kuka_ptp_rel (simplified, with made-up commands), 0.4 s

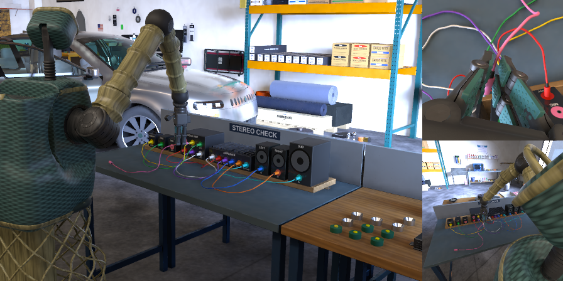R joints 141 3 14 103 -18 -41 65, 740 -123 143, 0 -1 -100, 67 74 -1, 11. Torso joints 668. Camera -1292 -1556 711, 83 51 -22, 53 -85 1

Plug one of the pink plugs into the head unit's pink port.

PTP_REL {A1 -5.81, A2 -0.28, A3 6.24, A4 -10.27, A5 -4.91, A6 -6.11, A7 -11.08}
GRIP(0.0)
